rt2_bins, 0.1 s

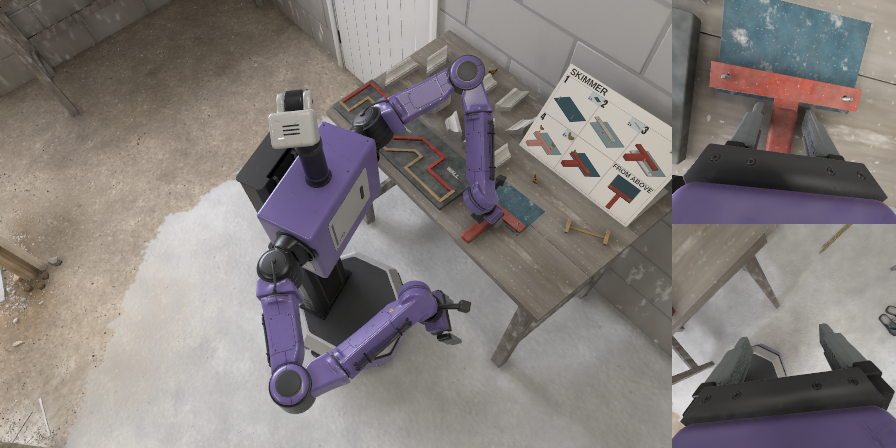R 478 -117 982, 36 25 -90, 57 -82 0, 94. L 440 280 872, 12 32 -94, 93 -36 0, 54. Base. Camera 577 -523 2266, -35 36 -87, 86 49 -14

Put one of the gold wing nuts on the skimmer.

0 127 132 127 130 126 130 0 128 128 133 128 128 128 108 128 128 128
